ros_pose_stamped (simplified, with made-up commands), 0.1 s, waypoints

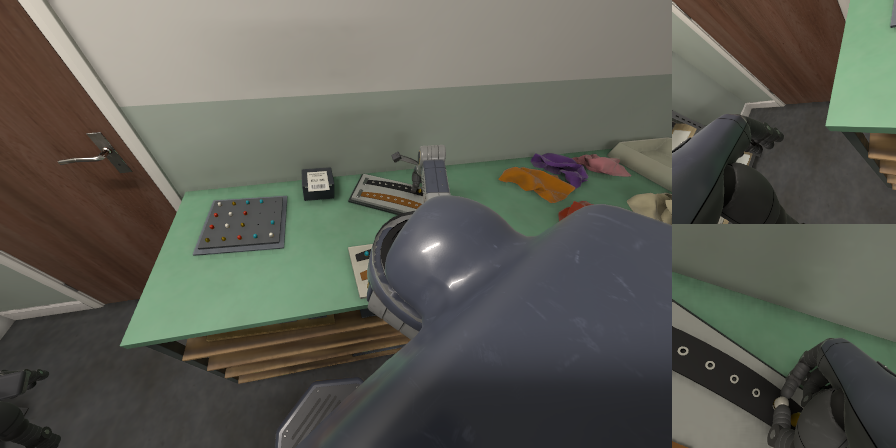R 296 -788 31, -1 1 -100, 32 -95 -1, 2, tips 17 34 106, 18 57 108, 6 45 62, -10 43 56, -22 42 51. L 441 219 150, 0 0 -100, -100 0 0, 96, tips 15 12 123, 21 -106 124, 4 -106 125, -13 -107 122, -28 -104 102. Base. Head -50 48. Camera 83 -61 598, 43 -51 -75, -76 -65 0
right_pose: {position: {x: 0.2964, y: -0.7876, z: 0.0306}, orientation: {x: -0.987, y: -0.162, z: 0.003, w: 0.004}}
right_gripper: {position: 0.0020}
right_thumb: {thumb_x: 0.0174, thumb_y: 0.0341, thumb_z: 0.1061}
right_index: {index_x: 0.0184, index_y: 0.0572, index_z: 0.1081}
right_middle: {middle_x: 0.0063, middle_y: 0.0452, middle_z: 0.0625}
right_ring: {ring_x: -0.0099, ring_y: 0.0429, ring_z: 0.0559}
right_little: {little_x: -0.0218, little_y: 0.0417, little_z: 0.0511}
left_pose: {position: {x: 0.4414, y: 0.2193, z: 0.1499}, orientation: {x: 0.707, y: -0.707, z: -0.001, w: 0.001}}
left_gripper: {position: 0.0960}
left_thumb: {thumb_x: 0.0150, thumb_y: 0.0120, thumb_z: 0.1231}
left_index: {index_x: 0.0211, index_y: -0.1057, index_z: 0.1242}
left_middle: {middle_x: 0.0040, middle_y: -0.1062, middle_z: 0.1253}
left_ring: {ring_x: -0.0125, ring_y: -0.1069, ring_z: 0.1215}
left_little: {little_x: -0.0281, little_y: -0.1044, little_z: 0.1022}
base: {forward: 0.0000, left: 0.0000, turn_left: 0.000}
head: {pan: -0.867, tilt: 0.841}

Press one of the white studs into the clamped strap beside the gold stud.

right_pose: {position: {x: 0.2966, y: -0.7878, z: 0.0300}, orientation: {x: -0.987, y: -0.162, z: 0.003, w: 0.004}}
right_gripper: {position: 0.0000}
right_thumb: {thumb_x: 0.0183, thumb_y: 0.0405, thumb_z: 0.1028}
right_index: {index_x: 0.0195, index_y: 0.0505, index_z: 0.1044}
right_middle: {middle_x: 0.0063, middle_y: 0.0444, middle_z: 0.0633}
right_ring: {ring_x: -0.0100, ring_y: 0.0424, ring_z: 0.0561}
right_little: {little_x: -0.0210, little_y: 0.0403, little_z: 0.0524}
left_pose: {position: {x: 0.4414, y: 0.2191, z: 0.1499}, orientation: {x: 0.707, y: -0.707, z: 0.000, w: 0.000}}
base: {forward: -0.0002, left: 0.0000, turn_left: 0.000}
head: {pan: -0.865, tilt: 0.841}
